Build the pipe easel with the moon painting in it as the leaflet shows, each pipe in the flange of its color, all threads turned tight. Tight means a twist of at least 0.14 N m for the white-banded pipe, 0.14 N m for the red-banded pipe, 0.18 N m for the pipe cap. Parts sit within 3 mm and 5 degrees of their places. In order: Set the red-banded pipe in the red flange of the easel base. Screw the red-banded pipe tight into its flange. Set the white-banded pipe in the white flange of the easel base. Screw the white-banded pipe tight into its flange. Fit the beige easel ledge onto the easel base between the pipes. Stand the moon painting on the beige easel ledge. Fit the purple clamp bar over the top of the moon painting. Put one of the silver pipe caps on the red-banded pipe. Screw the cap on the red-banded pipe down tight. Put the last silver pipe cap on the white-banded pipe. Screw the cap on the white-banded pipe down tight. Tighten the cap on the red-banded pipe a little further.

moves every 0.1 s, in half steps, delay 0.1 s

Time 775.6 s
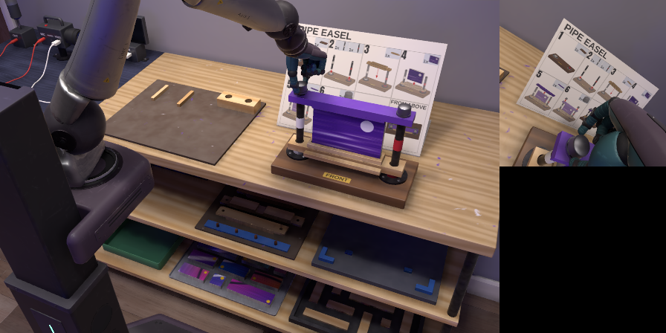C539 R526654515500600500559500580019t510523624i520570626m507545570r490542561l479541556e457556439

Rt496510500i505491499
Rt506513499i496488497
Rt511514499i492486496
Rt513509500i494490497
Rt513508499i494491497
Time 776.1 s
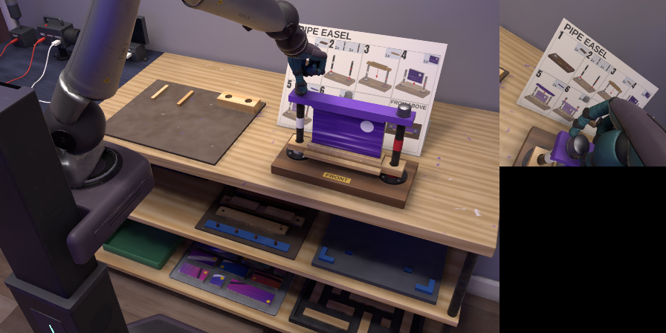C539 R526654515500600500559500580003t499534625i530559625m507545570r490542561l479541556e457556439

Ri494491496
Rt513509498i493491496
Rt513510497i492491495
Rt514511496i492490495
Rt514513496i493489496
